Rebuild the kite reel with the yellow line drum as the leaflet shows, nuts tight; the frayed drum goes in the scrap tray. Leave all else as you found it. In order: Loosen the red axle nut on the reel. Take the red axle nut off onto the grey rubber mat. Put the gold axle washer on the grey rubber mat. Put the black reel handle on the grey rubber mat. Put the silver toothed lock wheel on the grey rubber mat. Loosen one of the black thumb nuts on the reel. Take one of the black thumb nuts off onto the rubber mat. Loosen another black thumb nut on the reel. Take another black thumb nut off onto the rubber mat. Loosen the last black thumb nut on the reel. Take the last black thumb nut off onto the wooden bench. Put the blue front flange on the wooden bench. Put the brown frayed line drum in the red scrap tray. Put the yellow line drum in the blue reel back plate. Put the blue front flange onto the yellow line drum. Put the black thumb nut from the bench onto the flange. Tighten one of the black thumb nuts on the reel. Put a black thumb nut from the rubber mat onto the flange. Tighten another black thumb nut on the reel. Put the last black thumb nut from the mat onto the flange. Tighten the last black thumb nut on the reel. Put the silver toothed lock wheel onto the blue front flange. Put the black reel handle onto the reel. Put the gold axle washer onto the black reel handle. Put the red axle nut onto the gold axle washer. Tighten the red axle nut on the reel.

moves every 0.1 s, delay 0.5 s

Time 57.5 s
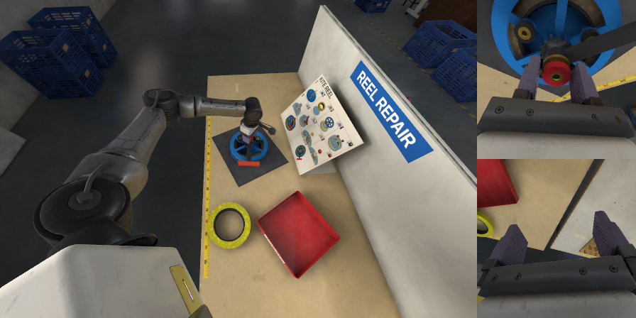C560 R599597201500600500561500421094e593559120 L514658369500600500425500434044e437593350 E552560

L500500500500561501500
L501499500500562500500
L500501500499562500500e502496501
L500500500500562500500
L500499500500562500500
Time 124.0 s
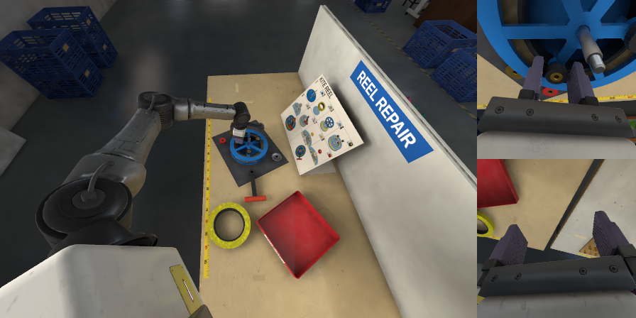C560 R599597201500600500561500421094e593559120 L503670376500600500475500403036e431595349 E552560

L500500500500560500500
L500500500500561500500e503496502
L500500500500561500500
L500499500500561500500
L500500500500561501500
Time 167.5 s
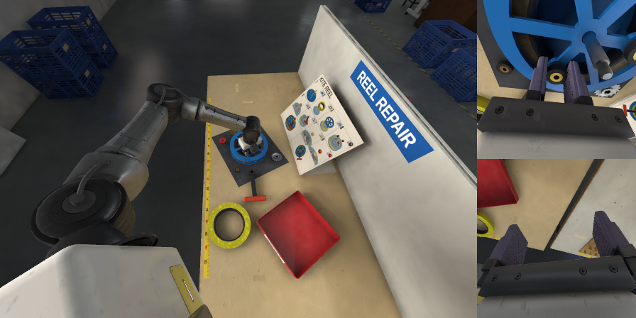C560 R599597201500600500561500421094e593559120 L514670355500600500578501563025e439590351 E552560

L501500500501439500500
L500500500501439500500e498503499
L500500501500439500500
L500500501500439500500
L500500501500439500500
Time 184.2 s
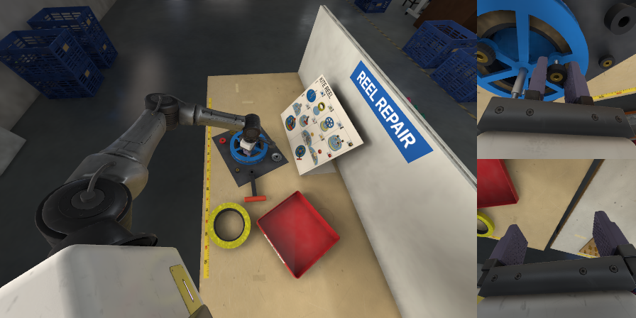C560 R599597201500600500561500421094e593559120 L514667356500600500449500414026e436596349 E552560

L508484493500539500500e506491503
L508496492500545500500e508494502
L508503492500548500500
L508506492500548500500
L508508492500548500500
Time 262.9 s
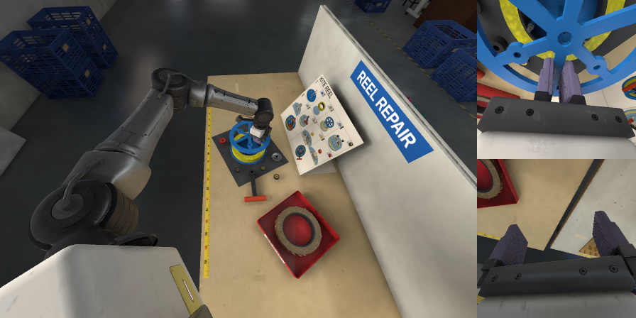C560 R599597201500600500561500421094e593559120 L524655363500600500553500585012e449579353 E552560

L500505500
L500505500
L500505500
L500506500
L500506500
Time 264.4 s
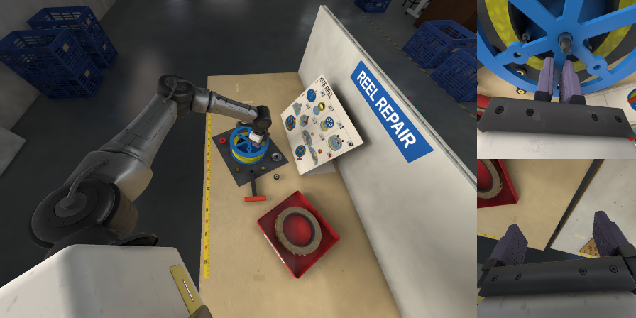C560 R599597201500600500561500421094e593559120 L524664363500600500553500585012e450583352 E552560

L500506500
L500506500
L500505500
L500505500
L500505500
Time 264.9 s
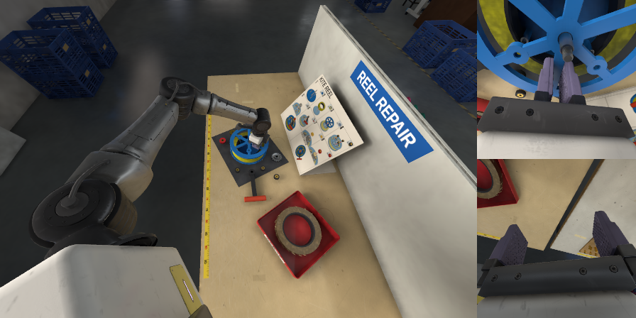C560 R599597201500600500561500421094e593559120 L524667363500600500553500585012e451585352 E552560

L500506500
L500505501
L500505500
L500505500
hold
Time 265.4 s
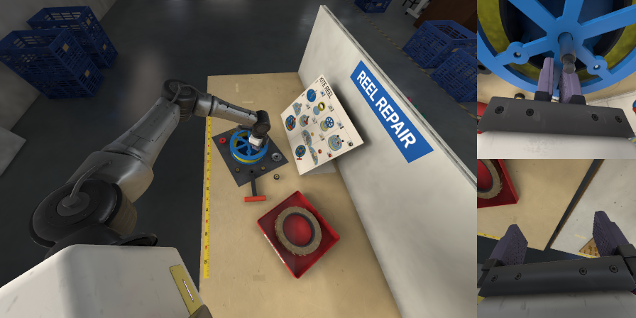C560 R599597201500600500561500421094e593559120 L524671363500600500553500585012e452587351 E552560

hold
L500501500500500500527
hold
hold
hold
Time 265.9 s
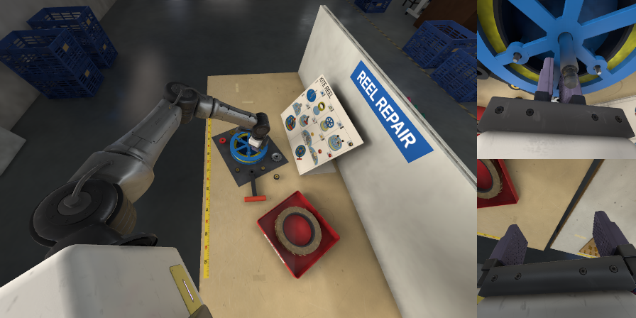C560 R599597201500600500561500421094e593559120 L524673363500600500553500585012e453588351 E552560

hold
L500500500
hold
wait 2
L500492500
L500481500e496487503
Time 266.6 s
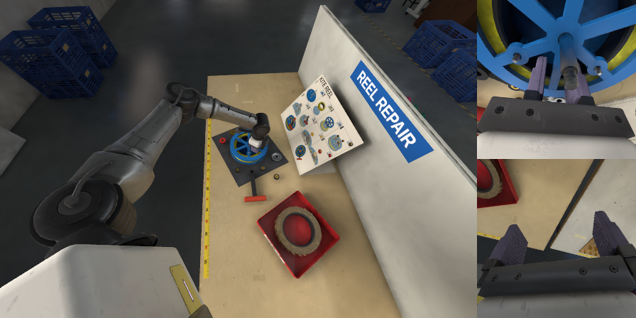C560 R599597201500600500561500421094e593559120 L524673363500600500553500585037e453589351 E552560

L501467500e494479505
L502458499500498500500
L509468487500488500500
L519488471500474500500
L526508459500465500500
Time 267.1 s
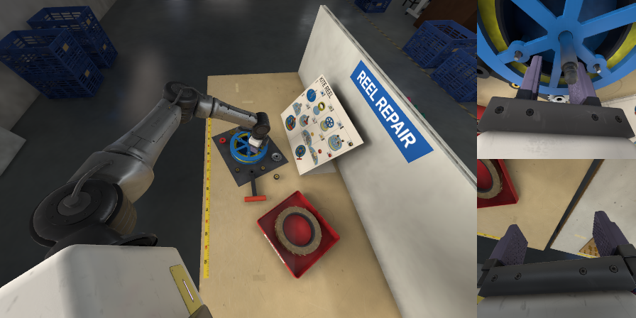C560 R599597200500600500561500421094e593559120 L524670363500600500553500585039e452586351 E552560

L528517457500463500500
L526522459499463500500
L525524460500463500500e532517489
L524525461500464500500e532518487
L524525463500466500500e530518486
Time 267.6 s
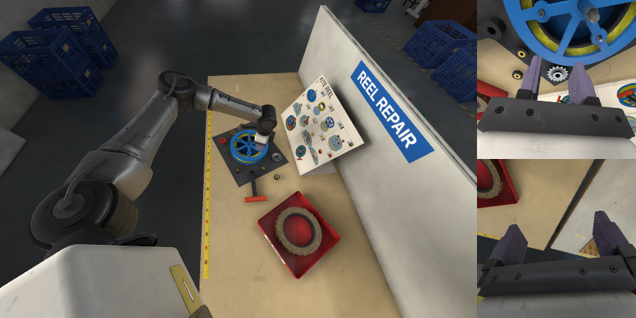C560 R603598200500600500561500421094e596560119 L532659354500600500530500595039e455582351 E552560

L519522470500473500500
L513517479500480500500
L508509489500489499500
L503504496500496499500
hold
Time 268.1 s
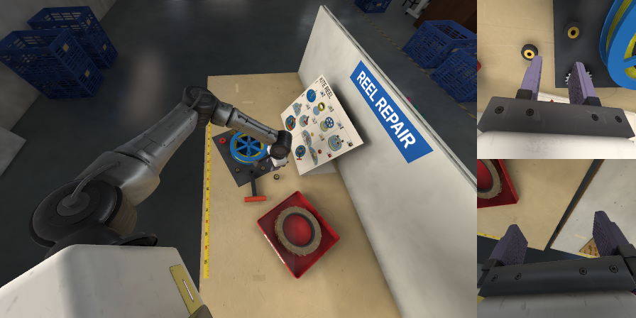C560 R599597200500600500561500421094e593559120 L544672332500600500460500592039e471591346 E552560

hold
L500507500
L500515500
L500518500
L500516500
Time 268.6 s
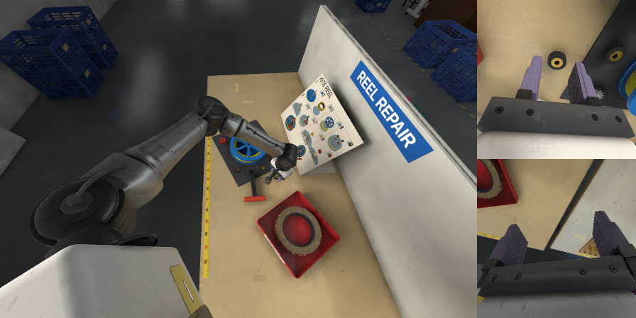C560 R599597201500600500561500421094e593559120 L547676326500600500444500583039e475595343 E552560

L500509501
L500503500
hold
hold
L500500500500500500461
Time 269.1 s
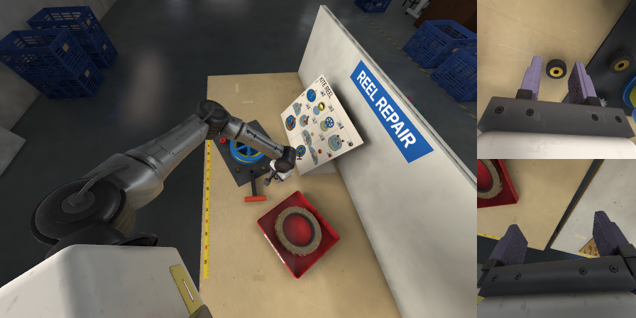C560 R599597201500600500561500421094e593559120 L548682326500600500444500583039e476599341 E552560

hold
hold
hold
hold
hold
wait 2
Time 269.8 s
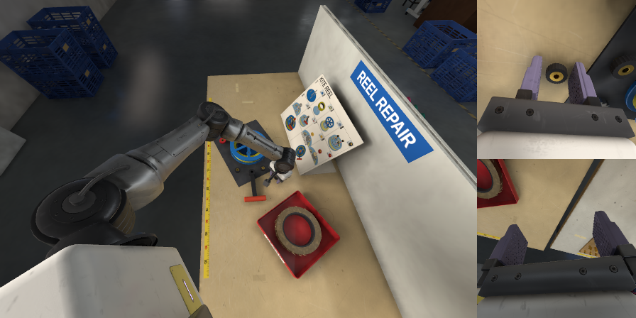C560 R599597201500600500561500421094e593559120 L548683326500600500444500583030e476599341 E552560

L498490503500496500500
L496479508500490500500
L492474519500476500500e487484511
L489475528500463501500e482486511
L486477533499456501500e478487511
L485478535500454500500e477490510
L484480536500453500500e478490509
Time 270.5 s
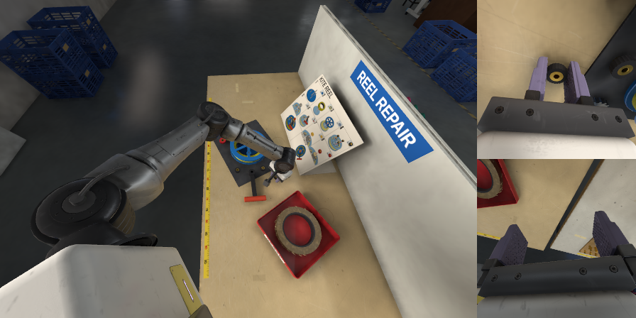C560 R599597200500600500561500421094e593559120 L547682327500600500442500582026e476599341 E552560

L484481535500453500500e479490508
L485482535500453500500e481491507
L485484535501454500500e484491506
L485485535501454500500
L484486535500453500500
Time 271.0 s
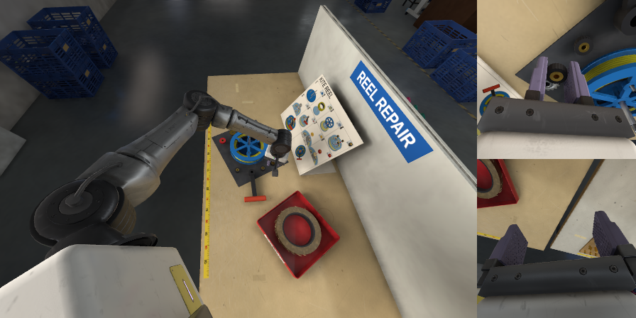C560 R599597201500600500561500421094e593559120 L541668343500600500403500523026e464591348 E552560

L484487535500453500500
L485491534500455500500
L488503528500463501500
L491516519500473500500
L496523509501486500500e505506498
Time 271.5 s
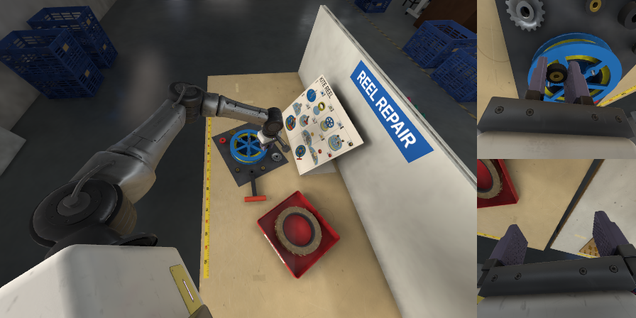C560 R599597201500600500561500421094e593559120 L533660359500600500414500449026e457587350 E552560

L498522503e506506498
L501513501e504505498
L500505500500500500500
hold
hold
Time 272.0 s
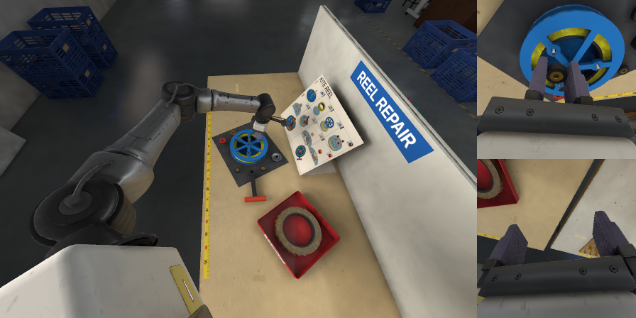C560 R603598200500600500561500421094e596560119 L529662374500600499471499404026e456590349 E552560

hold
L500502500
L500504500
L500506500
L500506500
L500506500
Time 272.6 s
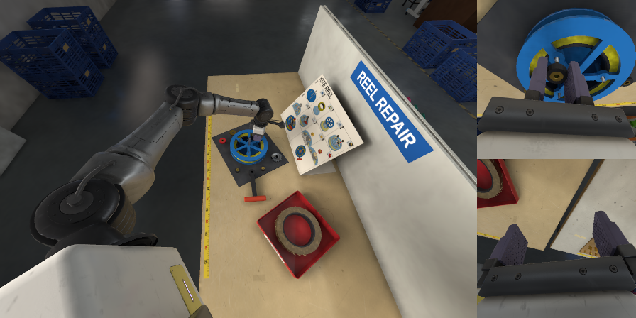C560 R599597201500600500561500421094e593559120 L526665375500600500472500404026e454590350 E552560

L500506500
L500506500
L500504500
hold
hold
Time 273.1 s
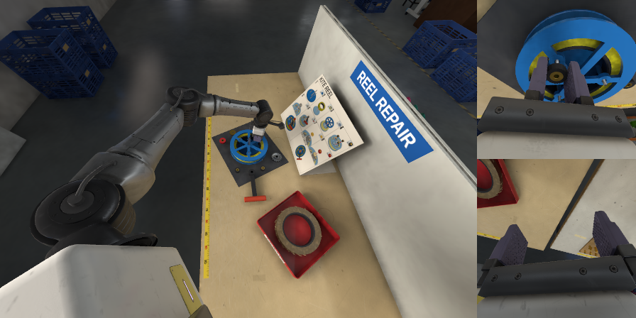C560 R599597201500600500561500421094e593559120 L526668375500600500472500404026e455592350 E552560

L500500500500524500500
L500500500500549500500
L500500500500560500500e502498501
L500500500499560500500
L500500500499560500500
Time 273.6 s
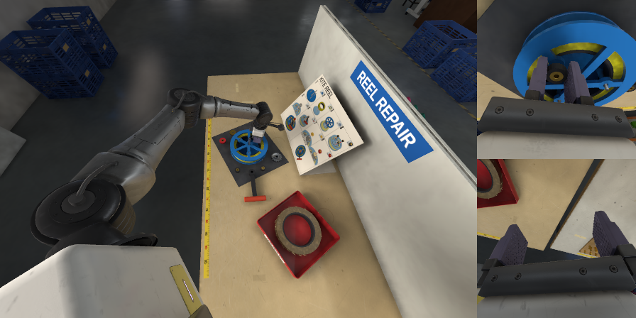C560 R599597201500600500561500421094e593559120 L526670375500600500472500404026e455592349 E552560

L500500500499560500500e501498500
L500500500499561500500
L500500500500561500500
L500500500500561500500e500499500
L500500500499561500500
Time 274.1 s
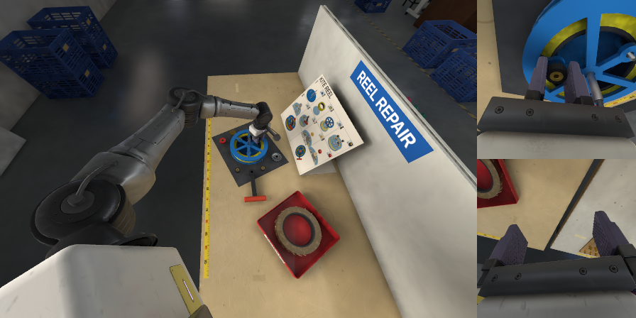C560 R599597201500600500561500421094e593559120 L526670375500600500413500451026e455592349 E552560

L500500500500561500500e502496501
L500500500500561500500
L500500500499561500500
L500500500499560500500
L500500500499560500500e501498500
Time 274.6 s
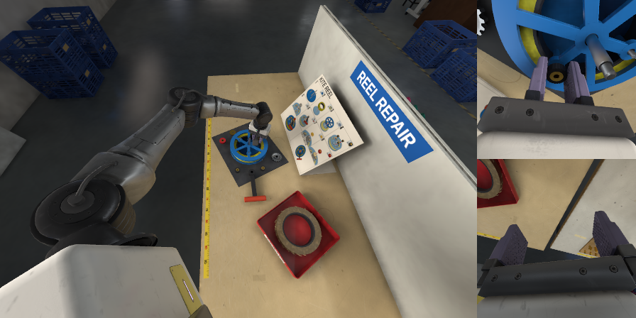C560 R599597201500600500561500421094e593559120 L526670375500600500423500563026e456591350 E552560

L500500500499561500500
L500500500499561500500
L500500500499561500500e501498500
L500500500499561500500
L500500500499561500500
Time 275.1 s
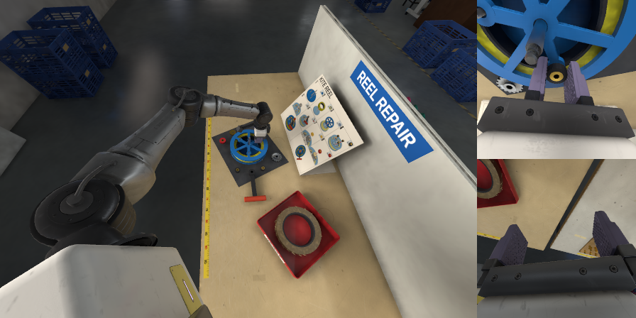C560 R599597201500600500561500421094e593559120 L526670375500600500521500598026e456591350 E552560

L500500501499561500500
L500500501500561500500e501498500
L500500501500561500500
L500500501500557500500
L500500500500536499500
